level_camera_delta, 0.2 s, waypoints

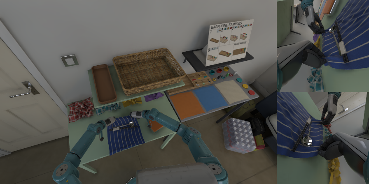R 29 1049 496, -14 94 32, -98 -19 12, 0, tips 16 45 122, 22 55 125, 5 53 123. L -160 1044 442, -12 91 40, -81 15 -57, 0, tips 13 -46 121, 17 -58 124, 4 -53 122. Base. Camera 1095, 5 81 58, 100 -6 0

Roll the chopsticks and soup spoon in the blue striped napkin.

R502497491508499502500t502519491i498485494m500495498 L502496489506500502500t505478488i503519492m501504498
